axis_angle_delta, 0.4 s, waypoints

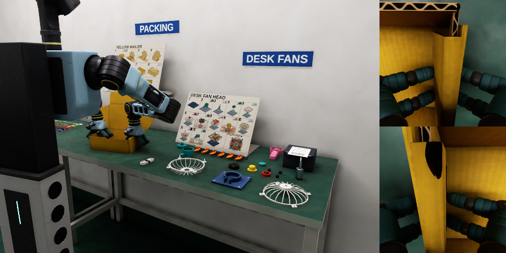R 440 -90 -3, 0 -4 -100, 0 100 -4, 9, tips 19 -12 109, 19 13 108, -19 11 108, -19 -12 109. L 431 122 9, 0 -6 -100, -2 100 -6, 19, tips 19 19 107, 19 -17 107, -19 -17 107, -19 18 107. Base. Camera -736 -784 455, 92 32 -24, 33 -94 0

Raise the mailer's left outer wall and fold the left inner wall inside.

right position: 0.0 0.0 -0.2; rotation: 1.00 0.00 -0.06 0.7; gripper: 0.8; thumb: 0.0 0.1 0.0; index: 0.0 -0.1 0.0; middle: 0.0 -0.1 -0.1; ring: 0.0 0.1 0.0
left position: 0.0 0.0 -0.1; rotation: 0.80 0.18 -0.57 0.1; gripper: 0.0; thumb: 0.0 -0.6 -0.1; index: 0.0 0.7 -0.3; middle: 0.0 0.7 -0.3; ring: 0.0 -0.7 -0.2
base: 0.0 0.0 0.0
